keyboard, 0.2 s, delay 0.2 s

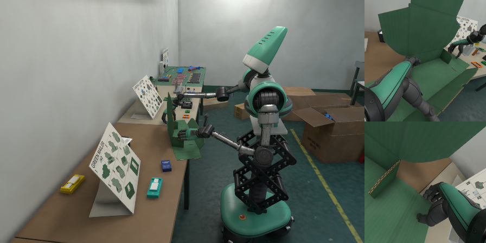R -100 806 1773, 10 99 3, -98 10 -17, 49, tips 15 15 124, 21 79 126, 4 79 125, -13 79 122, -27 80 109. L 62 755 1441, 9 67 74, 99 4 -15, 96, tips 15 36 106, 21 -129 107, 4 -130 108, -12 -130 104, -31 -127 80. Base. Camera 824, 0 41 91, 100 0 0

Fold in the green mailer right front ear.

R> d21 w2 e3 x1 index 0 -1 0 middle 0 1 1 L> ring -1 -1 1
